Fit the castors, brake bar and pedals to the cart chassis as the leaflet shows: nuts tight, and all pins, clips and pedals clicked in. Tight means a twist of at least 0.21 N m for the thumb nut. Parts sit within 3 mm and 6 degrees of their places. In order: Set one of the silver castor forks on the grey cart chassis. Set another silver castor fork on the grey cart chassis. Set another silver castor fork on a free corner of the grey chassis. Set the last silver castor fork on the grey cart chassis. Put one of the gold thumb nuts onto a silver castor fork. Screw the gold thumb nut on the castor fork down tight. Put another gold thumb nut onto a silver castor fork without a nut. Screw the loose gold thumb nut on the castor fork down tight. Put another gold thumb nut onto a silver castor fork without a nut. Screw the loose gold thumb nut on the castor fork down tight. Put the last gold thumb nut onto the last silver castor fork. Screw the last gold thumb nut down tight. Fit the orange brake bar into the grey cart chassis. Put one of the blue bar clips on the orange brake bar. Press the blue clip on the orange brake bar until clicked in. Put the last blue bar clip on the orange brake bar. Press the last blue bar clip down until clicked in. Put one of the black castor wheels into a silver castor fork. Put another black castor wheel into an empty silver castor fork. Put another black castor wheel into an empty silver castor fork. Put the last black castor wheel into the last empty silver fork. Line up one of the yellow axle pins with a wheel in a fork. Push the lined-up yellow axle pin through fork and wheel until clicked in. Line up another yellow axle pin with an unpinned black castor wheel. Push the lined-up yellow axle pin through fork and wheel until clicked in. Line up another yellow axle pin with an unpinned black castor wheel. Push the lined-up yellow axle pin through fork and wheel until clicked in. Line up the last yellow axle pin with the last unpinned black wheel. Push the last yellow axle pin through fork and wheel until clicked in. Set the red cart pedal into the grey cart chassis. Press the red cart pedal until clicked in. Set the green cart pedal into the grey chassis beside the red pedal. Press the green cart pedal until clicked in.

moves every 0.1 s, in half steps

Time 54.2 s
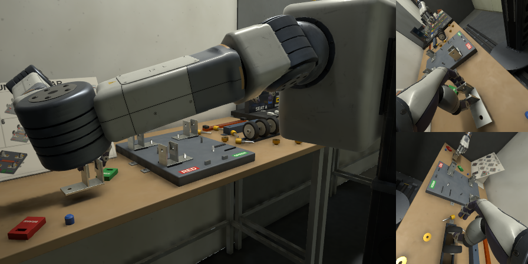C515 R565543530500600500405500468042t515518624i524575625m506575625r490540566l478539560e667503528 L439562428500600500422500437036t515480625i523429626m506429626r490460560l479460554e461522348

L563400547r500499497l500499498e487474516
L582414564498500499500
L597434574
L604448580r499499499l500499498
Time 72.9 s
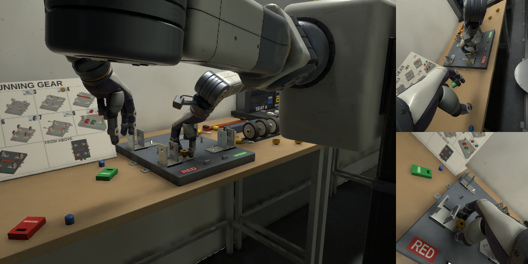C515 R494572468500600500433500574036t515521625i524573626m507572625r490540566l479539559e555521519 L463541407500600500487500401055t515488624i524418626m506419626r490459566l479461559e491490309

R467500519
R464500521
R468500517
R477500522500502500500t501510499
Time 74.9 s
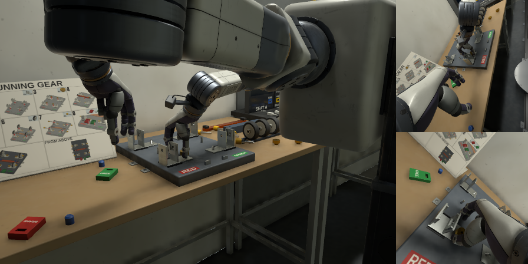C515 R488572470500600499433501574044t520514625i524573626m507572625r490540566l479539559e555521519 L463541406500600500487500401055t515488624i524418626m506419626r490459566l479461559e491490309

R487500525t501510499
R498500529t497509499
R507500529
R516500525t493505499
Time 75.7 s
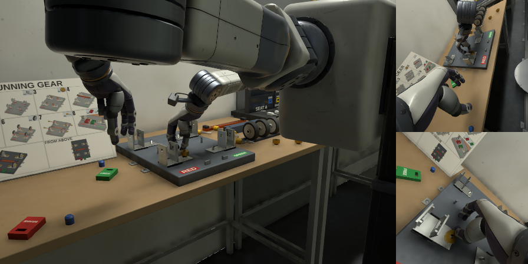C515 R491572477500600499434500575024t516533622i524573626m507572625r490540566l479539559e559521523 L463541407500600500487500401055t515488624i524418626m506419626r490459566l479461559e491490309

R514504474t493485502
R502502471t498487502
R493500474t502492501
R485500481t504496501
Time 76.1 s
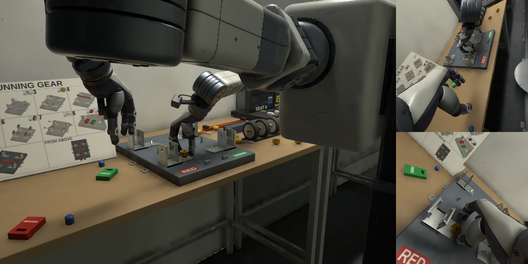C515 R492572472500600500433500574041t507516624i524573626m507572625r490540566l479539559e557521521 L463541407500600500487500401055t515488624i524418626m506419626r490459566l479461559e491490309

R479500489t506500500
R475500500t507503500
R473500508t507506500
R477500517t507510500
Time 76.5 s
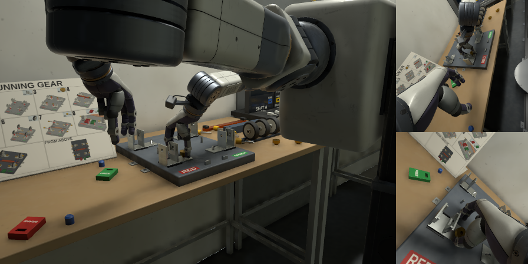C515 R488573470500600499433501574049t513509625i524573626m507572625r490540566l479539559e555521519 L463541406500600500487500401055t515488624i524418626m506419626r490459566l479461559e491490309

R484500526t505514499
R495500531t502517499
R505500534t498519498
R515500531t493518498
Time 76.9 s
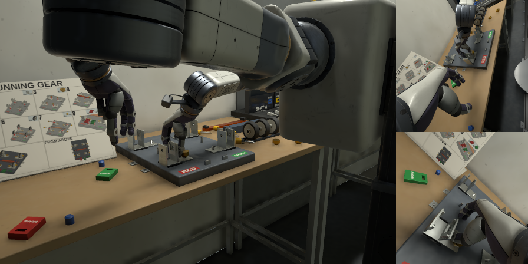C515 R486572473500600499433501574040t526518624i524573626m507572625r490540566l479539559e556521520 L463541406500600501487501401055t515488624i524418626m506419626r490459566l479461559e491490309

R525502525t491513498e522492523
R530502511t486506499
R531502494t487498500
R528504465t490493501
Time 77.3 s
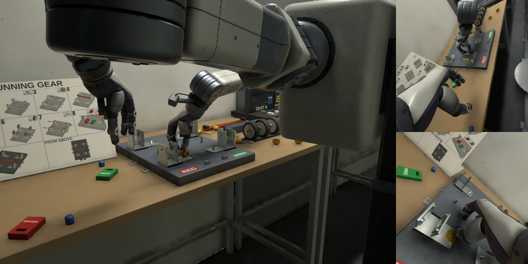C515 R491572476500600499433500575022t515535621i524573626m507572625r490540566l479539559e559520523 L463541407500600500487500401055t515488624i524418626m506419626r490459566l479461559e491490309

R523504444t493489502
R516504449t499486503
R506502472t505486504
Rt506493502
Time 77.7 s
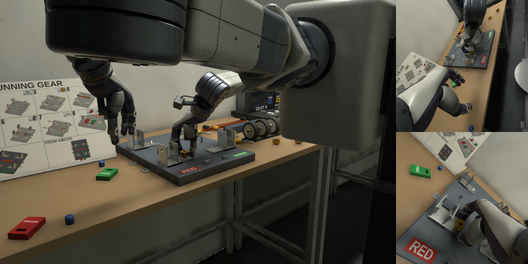C515 R494573468500600500433500574035t509523624i524573626m507572625r490540566l479539559e556522520 L463541406500600500487500401055t515488624i524418626m506419626r490459566l479461559e491490309

Rt505498501
Rt504501500
hold
hold
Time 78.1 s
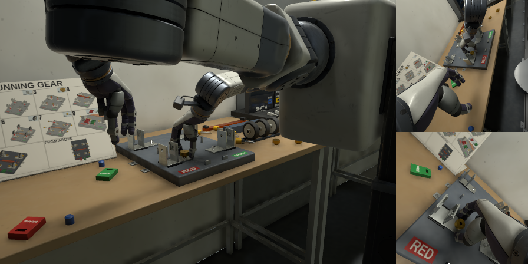C515 R494573468500600500433500574037t514521625i524573626m507572625r490540566l479539559e556522520 L463541407500600500487500401055t515488624i524418626m506419626r490459566l479461559e491490309

R490498510
R481498519t501500500
R474498515
R473500504502500501500
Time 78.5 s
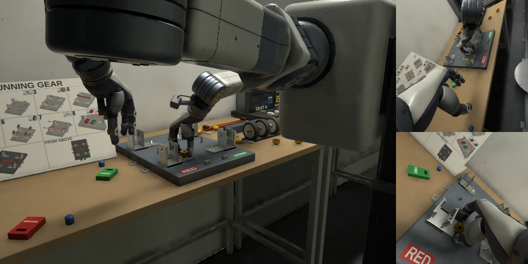C515 R491573470500600499433501574042t514516625i524573626m507572625r490540566l479539559e556522520 L463541407500600500487500401055t515488624i524418626m506419626r490459566l479461559e491490309

R471500503t502507499
R472500510t503510499
R475500521t503513499e502490505
R485500528t501516499
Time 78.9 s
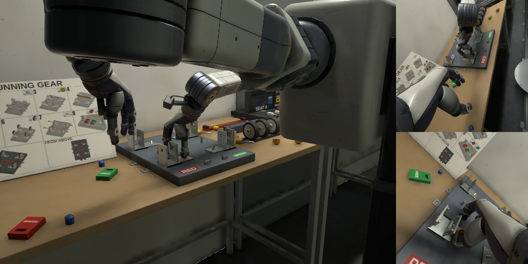C515 R487573470500600500433500574045t519512625i524573626m507572625r490540566l479539559e555521519 L463541406500600500487501401055t515488624i524418626m506419626r490459566l479461559e491490309

R497500532t497517498
R508500532t493514498
R520500526t490509498
R526502516t491501499
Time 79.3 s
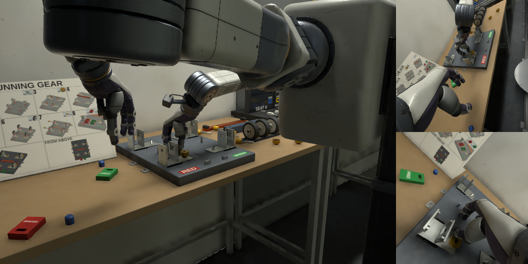C515 R487572476500600500433500574026t517532623i524573626m507572625r490540566l479539559e557520521 L463541407500600500487500401055t515488624i524418626m506419626r490459566l479461559e491490309

R528502503t494496500
R523502492t498494501
R518502483t500492502
R510502476t501491502
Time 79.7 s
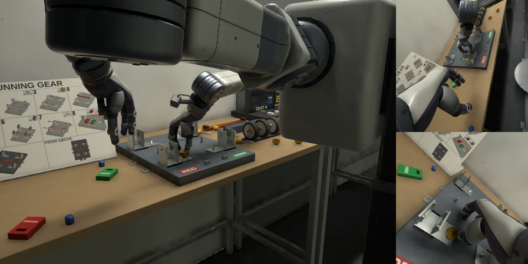C515 R491573476500600500433500574028t511530623i524573626m507572625r490540566l479539559e559521523 L463541407500600500487500401055t515488624i524418626m506419626r490459566l479461559e491490309

R502502471t503490502
R491500470t505490502
R481500476t508492502e480494483
R473500483t511497501
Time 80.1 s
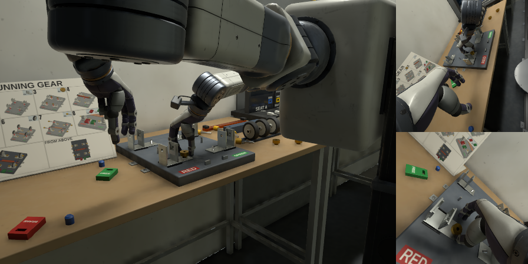C515 R491573471500600500433500574042t508516625i524573626m507572625r490540566l479539559e557522520 L464541407500600500487500401055t515488624i524418626m506419626r490459566l479461559e491490309

R470500497t511502500
R473500508t510507500
R478498520t506510499
R486498526t502512499
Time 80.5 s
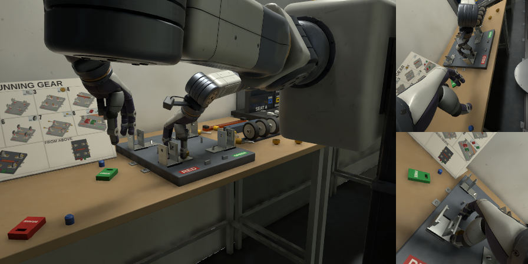C515 R487573471500600500433500574045t521512625i524573626m507572625r490540566l479539559e555521519 L463541406500600500487500401055t515488624i524418626m506419626r490459566l479461559e491490309

R497500530t498513499
R507500529t495511499
R519500524t493508499
R526502516t490503500
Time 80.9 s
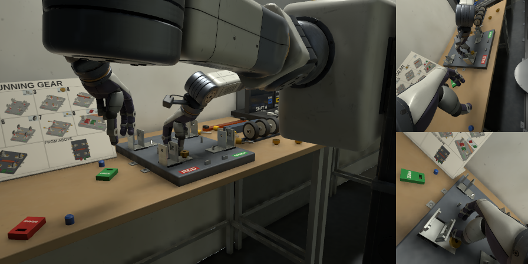C515 R487573475500600500433500574029t525528623i524573626m507572625r490540566l479539559e557521521 L463541406500600500487500401055t515488624i524418626m506419626r490459566l479461559e491490309

R529502504t488498500
R527504492t488493501
R520504479t490489502
R510502473t494487502
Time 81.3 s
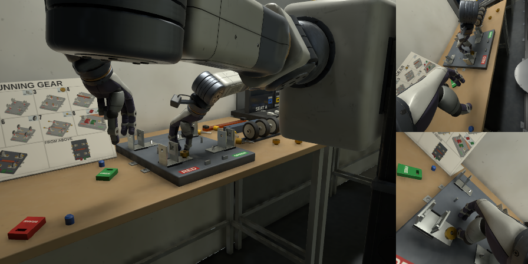C515 R492573476500600500433500575027t511531622i524573626m507572625r490540566l479539559e559521523 L463541407500600500487500401055t515488624i524418626m506419626r490459566l479461559e491490309

R500502470t499487502
R492502473t503489501e480496483
R482500479t506492501
R474498486t509496501
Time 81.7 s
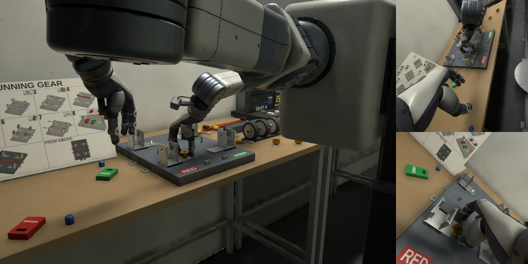C515 R491573471500600500433500574042t506516624i524573626m507572625r490540566l479539559e556521520 L463541407500600500487500401055t515488624i524418626m506419626r490459566l479461559e491490309

R471498498t510501501
R477500506t511506501
R507500499t509511500
R534500487t505514500
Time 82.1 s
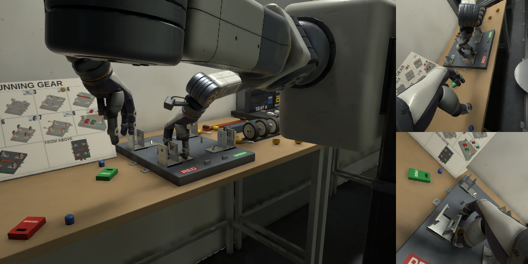C515 R488573470500600500433500574047t518511625i524573626m507572625r490540566l479539559e555521519 L463541406500600500487500401055t515488624i524418626m506419626r490459566l479461559e491490309

R540500485t502514499
R523500492t499509499
R509502496t496502500
R501502498t496498500
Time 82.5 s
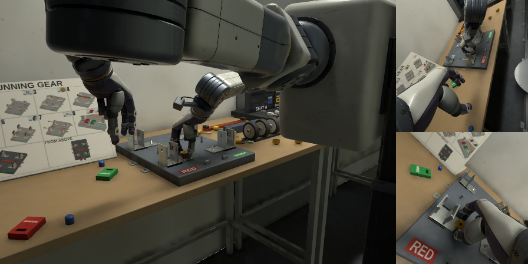C515 R494573468500600500433500574033t518525624i524573626m507572625r490540566l479539559e556523519 L463541407500600500487500401055t515488624i524418626m506419626r490459566l479461559e491490309

hold
hold
Rt499499500
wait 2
R500500500500486500500t500501500i500499500m500499500
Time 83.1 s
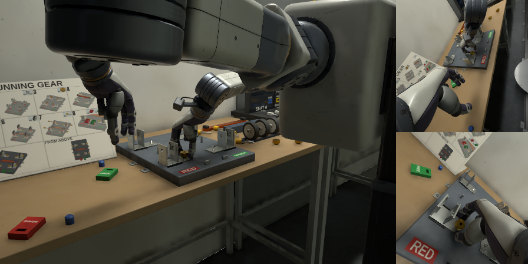C515 R494573468500600500433500574036t515522624i524573626m507572625r490540566l479539559e556523519 L463541407500600500487500401055t515488624i524418626m506419626r490459566l479461559e491490309

R500500500498472499500
R502500501498464499500i500499500e523482528
R502500501500468500500
R500500500500478500500
